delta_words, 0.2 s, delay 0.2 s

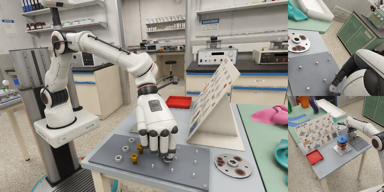R 40 351 435, 0 100 1, 23 0 -97, 5, tips 22 47 176, 22 85 178, 9 61 97, -14 58 86, -30 57 77. Base. Camera 373, -2 33 94, 100 7 0

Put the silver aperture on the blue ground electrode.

R up 17 away 3 ccw 1 close 5t501511497i502490497m500500495r500501495l500501496 B500500500
